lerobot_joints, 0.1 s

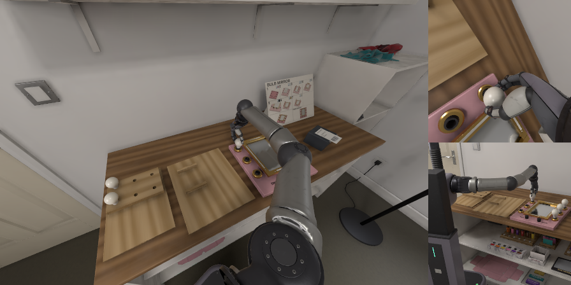R joints 75 73 110 60 -99 -84 -6, 457 -517 86, -47 1 -88, 87 -15 -47, 39, tips 12 13 104, 20 64 105, 5 65 105, -8 34 49. Torso joints 701. Base. Head -40 43. Camera 114 -56 599, 56 -47 -68, -64 -76 0
{"j1.pos": 75.5, "j2.pos": 73.0, "j3.pos": 109.9, "j4.pos": 60.3, "j5.pos": -99.3, "j6.pos": -83.7, "j7.pos": -5.7, "grip.pos": 48, "thumb_x.pos": 12.1, "thumb_y.pos": 13.2, "thumb_z.pos": 104.5, "index_x.pos": 20.3, "index_y.pos": 64.4, "index_z.pos": 105.4, "middle_x.pos": 5.4, "middle_y.pos": 64.9, "middle_z.pos": 105.2, "ring_x.pos": -8.0, "ring_y.pos": 34.3, "ring_z.pos": 48.8, "t1.pos": 700.7, "forward.pos": 0.0, "left.pos": 0.0, "turn_left.pos": 0.0, "pan.pos": -40.1, "tilt.pos": 42.9}

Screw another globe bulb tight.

{"j1.pos": 76.9, "j2.pos": 72.9, "j3.pos": 107.9, "j4.pos": 60.0, "j5.pos": -103.6, "j6.pos": -86.7, "j7.pos": 30.5, "grip.pos": 30, "thumb_x.pos": 13.8, "thumb_y.pos": 29.9, "thumb_z.pos": 101.3, "index_x.pos": 19.0, "index_y.pos": 54.7, "index_z.pos": 104.0, "middle_x.pos": 4.9, "middle_y.pos": 56.5, "middle_z.pos": 103.2, "ring_x.pos": -8.0, "ring_y.pos": 34.8, "ring_z.pos": 47.7, "t1.pos": 700.8, "forward.pos": 0.0, "left.pos": 0.0, "turn_left.pos": 0.0, "pan.pos": -40.1, "tilt.pos": 42.9}
